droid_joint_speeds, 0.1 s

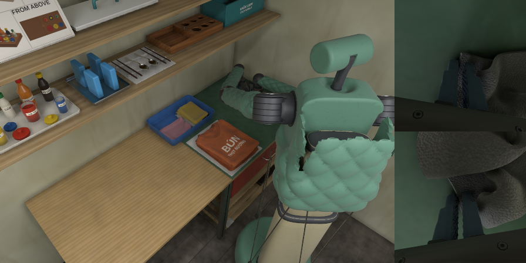R joints 52 -1 -63 52 42 -84 -13, 889 132 16, 4 -3 -100, 85 -52 5, 8. L joints 56 18 -55 40 55 -76 -124, 1008 265 16, 3 -5 -100, 64 -76 6, 7. Torso joints 873. Base. Camera -895 520 1440, 71 3 -71, 4 -100 0

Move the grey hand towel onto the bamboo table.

[0.02, -0.01, 0.01, -0.04, 0.00, 0.01, -0.03, 0.96, 0.01, -0.02, 0.00, -0.02, 0.00, -0.01, 0.01, 0.97, -0.001, 0.000, 0.000, 0.00]
